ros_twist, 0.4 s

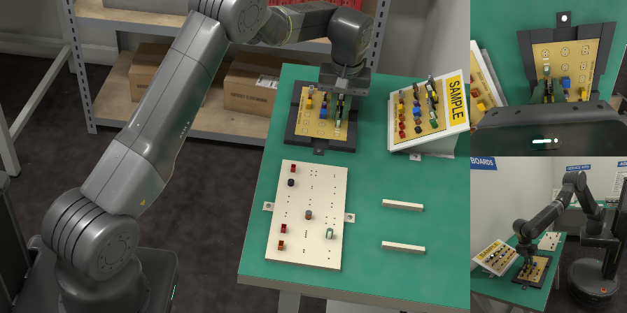R 465 531 20, 0 0 -100, -100 3 0, 16. Base. Camera 374 -618 960, -9 72 -69, 99 14 1

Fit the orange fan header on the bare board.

twist: {linear: {x: -0.012, y: -0.053, z: 0.084}, angular: {x: 0.00, y: 0.00, z: 0.00}}
gripper: {position: 0.016}
cmd_vel: {linear: {x: 0.000, y: 0.000}, angular: {z: 0.000}}
